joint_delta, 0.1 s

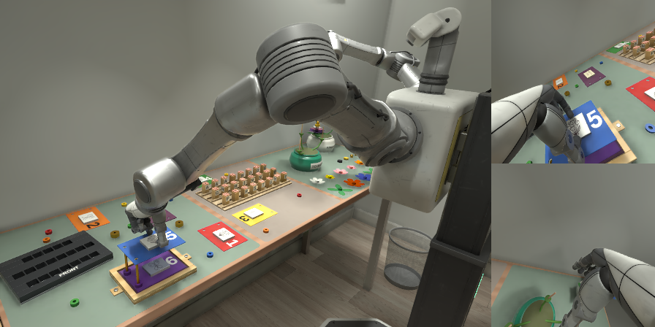R joints 85 77 -59 107 -109 95 -105, 602 -304 318, 1 0 -100, 87 -49 0, 104, tips 9 -10 133, 25 112 135, 7 113 135, -11 113 131. L joints 35 119 -72 118 117 -12 -5, 429 600 99, 0 -14 -99, -100 4 0, 23, tips 15 -22 122, 18 -74 124, 7 -48 68, -11 -46 61. Torso joints 675. Base. Camera -181 966 569, 62 -69 -36, -73 -68 5

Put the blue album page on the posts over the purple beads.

L494497501500491505507485t502490498i501509497m500500500r500499500 B500500500
